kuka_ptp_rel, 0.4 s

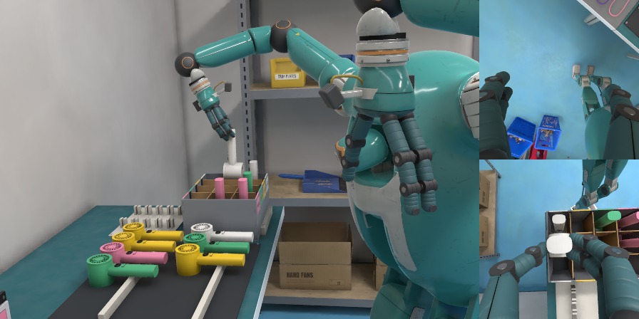R joints 2 120 -8 87 134 -101 -68, 267 -522 239, -42 25 -87, 49 87 2, 22, tips 0 -21 145, 12 21 147, -12 17 146. L joints 92 99 -54 115 -66 103 -47, 359 358 316, 0 0 -100, 0 -100 0, 126, tips 0 75 145, 12 -74 147, -12 -74 147. Torso joints 468. Base. Camera 720 868 497, -32 -92 -23, -94 34 -5

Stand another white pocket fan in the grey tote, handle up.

R: PTP_REL {A1 -10.40, A2 -0.42, A3 6.18, A4 -0.11, A5 0.47, A6 4.31, A7 -0.85}
R: GRIP(7.1)
L: PTP_REL {A1 0.06, A2 0.02, A3 0.04, A4 0.01, A5 0.03, A6 0.04, A7 0.02}
